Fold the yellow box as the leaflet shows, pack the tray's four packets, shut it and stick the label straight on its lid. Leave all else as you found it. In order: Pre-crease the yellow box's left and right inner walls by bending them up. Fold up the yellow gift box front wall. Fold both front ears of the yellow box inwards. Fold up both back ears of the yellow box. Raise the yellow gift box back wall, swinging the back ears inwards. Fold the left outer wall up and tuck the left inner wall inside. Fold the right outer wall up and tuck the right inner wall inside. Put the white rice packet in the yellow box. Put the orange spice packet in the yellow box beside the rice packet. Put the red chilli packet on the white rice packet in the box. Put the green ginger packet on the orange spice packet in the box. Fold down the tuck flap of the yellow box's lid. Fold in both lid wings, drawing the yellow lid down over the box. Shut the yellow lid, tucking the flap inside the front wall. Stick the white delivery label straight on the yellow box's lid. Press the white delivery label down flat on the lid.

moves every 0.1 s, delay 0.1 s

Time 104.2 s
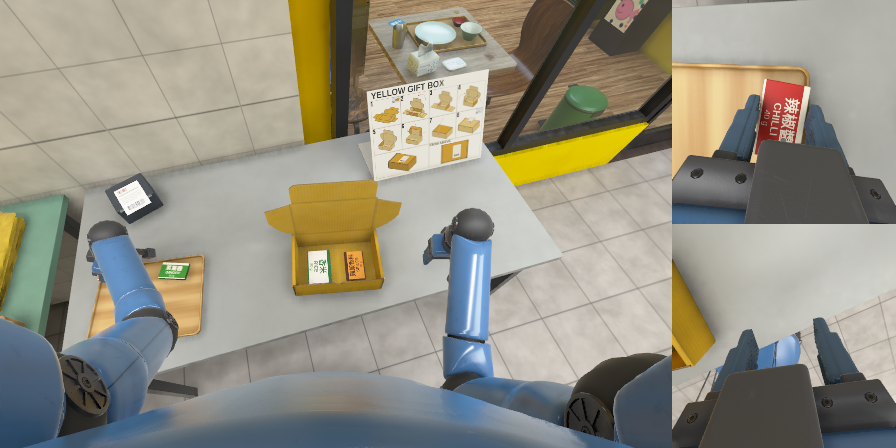C558 R565694341500599514600500499060e552649255 L337709340450587500500500600049e416639280

L518488501
L536476503
L544476503500503500500
L546480503500506500500
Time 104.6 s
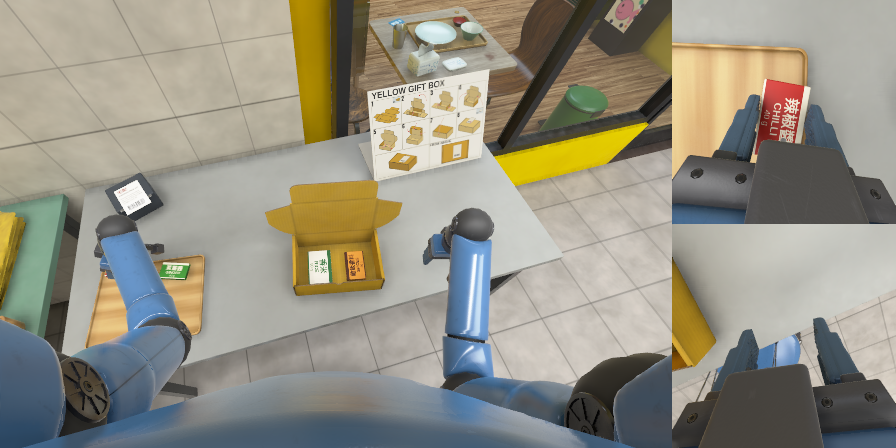C558 R566694341500599514600500499060e552649255 L347703341450587500500500600049e421642277

L549488503500511500500
L551494503500516500500
L552497503500518500500
L552497503500518500500
